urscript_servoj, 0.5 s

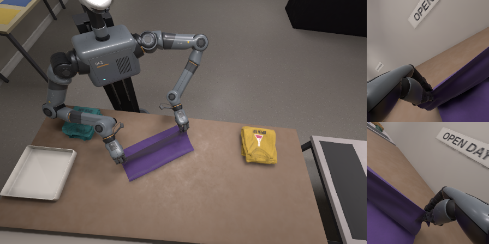R joints 0 39 -37 124 -11 -63 56, 515 -167 103, 27 0 -96, 96 1 27, 0, tips 17 44 124, 24 53 126, 6 50 126, -13 48 121. L joints 56 83 -104 126 -20 -51 120, 511 218 105, 34 -2 -94, -94 2 -34, 0, tips 16 -40 125, 24 -51 125, 6 -50 126, -13 -48 121. Torso joints 701. Base. Camera 908 -82 1085, -39 30 -87, 50 86 7
servoj([-0.0056, 0.6885, -0.6458, 2.1620, -0.1948, -1.0913, 0.9764]) # right
rq_move(255) # right
set_thumb([0.017, 0.044, 0.124]) # right
set_index([0.024, 0.053, 0.126]) # right
set_middle([0.006, 0.050, 0.126]) # right
set_ring([-0.013, 0.048, 0.121]) # right
servoj([0.9839, 1.4572, -1.8185, 2.1990, -0.3569, -0.8885, 2.1025]) # left
rq_move(255) # left
set_thumb([0.016, -0.040, 0.125]) # left
set_index([0.024, -0.051, 0.125]) # left
set_middle([0.006, -0.050, 0.126]) # left
set_ring([-0.013, -0.048, 0.121]) # left
set_torso([0.701])
set_base([0.000, 0.000, 0.0000])

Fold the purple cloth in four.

servoj([-0.1551, 0.6743, -0.6762, 2.1406, -0.3856, -0.9704, 1.0569]) # right
set_thumb([0.021, 0.074, 0.109]) # right
set_index([0.022, 0.034, 0.117]) # right
set_middle([0.006, 0.039, 0.120]) # right
servoj([0.8381, 1.4086, -1.8356, 2.1579, -0.5924, -0.9958, 2.2413]) # left
set_thumb([0.021, -0.072, 0.110]) # left
set_index([0.022, -0.031, 0.116]) # left
set_middle([0.006, -0.040, 0.120]) # left
set_ring([-0.012, -0.048, 0.121]) # left
set_base([0.000, 0.000, 0.0002])
